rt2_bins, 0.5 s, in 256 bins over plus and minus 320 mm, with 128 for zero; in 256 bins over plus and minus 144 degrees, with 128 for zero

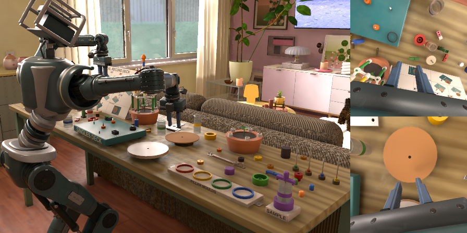R 436 -333 103, 15 7 -99, 38 -93 -1, 32. L 411 209 251, 0 1 -100, -4 100 1, 32. Base. Camera -631 -1468 562, 66 70 -26, 73 -69 0

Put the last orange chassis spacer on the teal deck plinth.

0 151 79 121 129 125 90 180 128 128 128 128 128 128 182 128 128 128
